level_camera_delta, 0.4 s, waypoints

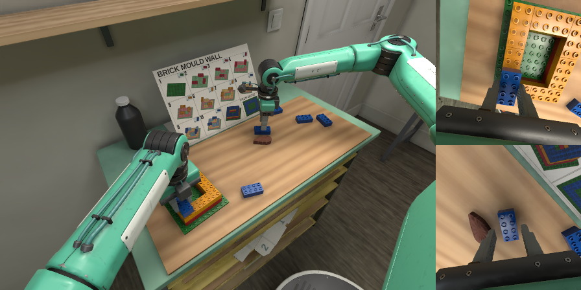R 158 542 674, 0 100 0, 7 0 100, 44. L -116 517 309, 0 100 0, 78 0 62, 30. Camera 600, -3 70 72, 100 4 0

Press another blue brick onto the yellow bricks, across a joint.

R500500500 L500502501500500500490
